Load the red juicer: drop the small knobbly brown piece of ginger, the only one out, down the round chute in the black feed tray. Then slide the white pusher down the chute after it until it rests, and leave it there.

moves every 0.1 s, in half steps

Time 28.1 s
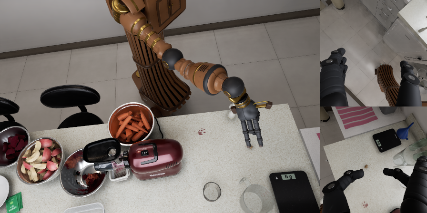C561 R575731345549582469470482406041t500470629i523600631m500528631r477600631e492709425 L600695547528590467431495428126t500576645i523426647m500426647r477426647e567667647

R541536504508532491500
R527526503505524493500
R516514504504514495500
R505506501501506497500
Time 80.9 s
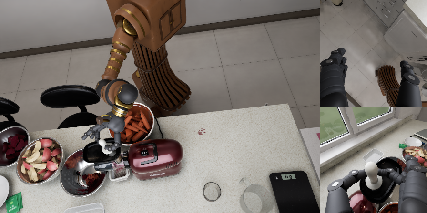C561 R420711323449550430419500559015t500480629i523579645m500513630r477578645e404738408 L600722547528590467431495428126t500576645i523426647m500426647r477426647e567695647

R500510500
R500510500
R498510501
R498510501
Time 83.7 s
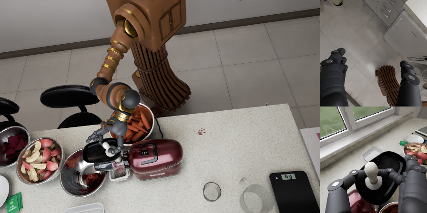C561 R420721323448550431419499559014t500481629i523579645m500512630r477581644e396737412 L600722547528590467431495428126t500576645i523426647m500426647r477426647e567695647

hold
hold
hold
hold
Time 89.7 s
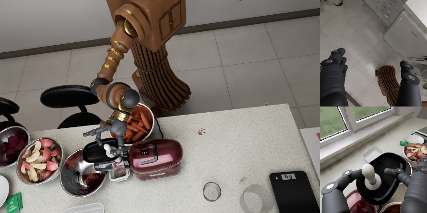C561 R420720322449550430419500559046t500467629i523602629m500531630r477602629e397738411 L600722547528590467431495428126t500576645i523426647m500426647r477426647e567695647

R499450503
R503436501
R509424495
R518420487
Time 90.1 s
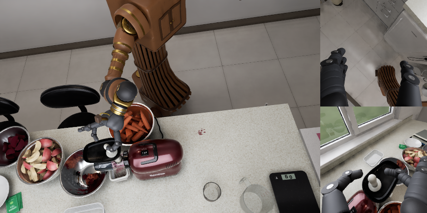C561 R421704322449551430419500559046t500467629i523602629m500531630r477602629e410738406 L600722547528590467431495428126t500576645i523426647m500426647r477426647e567695647

R529422479498500501500
R536428475
R534438478
R525452483
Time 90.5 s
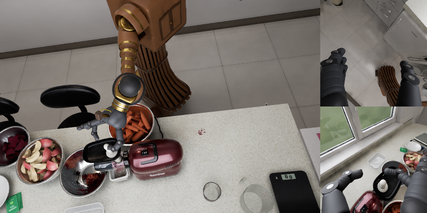C561 R428690317449551430419500559046t500467629i523602629m500531630r477602629e434731401 L600722547528590467431495428126t500576645i523426647m500426647r477426647e567695647

R515468489
R508482493
R502492496
R502498499
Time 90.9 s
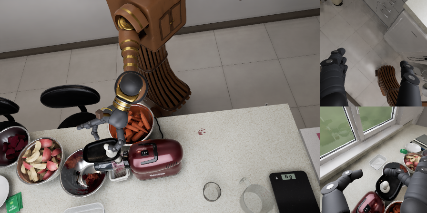C561 R430686315449550430419500559046t500467629i523602629m500531630r477602629e440727401 L600722547528590467431495428126t500576645i523426647m500426647r477426647e567695647

hold
hold
hold
hold
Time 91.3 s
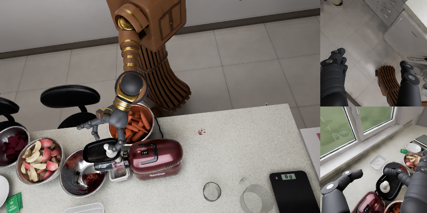C561 R430686315449550430419500559046t500467629i523602629m500531630r477602629e440727401 L600722547528590467431495428126t500576645i523426647m500426647r477426647e567695647

hold
hold
hold
hold
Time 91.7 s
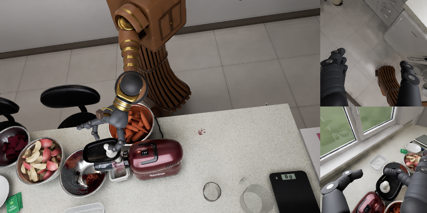C561 R430686315449550430419500559046t500467629i523602629m500531630r477602629e440727401 L600722547528590467431495428126t500576645i523426647m500426647r477426647e567695647

done
